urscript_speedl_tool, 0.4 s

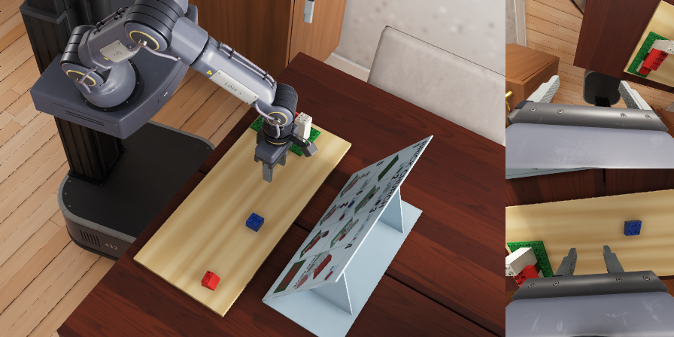R 86 1288 947, 0 100 0, -56 0 -83, 48. L 190 1144 1365, 0 100 0, -36 0 -93, 110. Base. Camera 1391, 2 81 59, 100 -3 0

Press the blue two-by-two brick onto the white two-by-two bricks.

speedl(in_tool([0.032, 0.199, 0.067, -0.02, 0.00, -0.03]), a=5) # right
rq_move(144) # right
speedl(in_tool([0.000, 0.001, 0.000, 0.00, 0.00, 0.00]), a=5) # left
rq_move(0) # left
set_base([0.000, 0.000, 0.000])
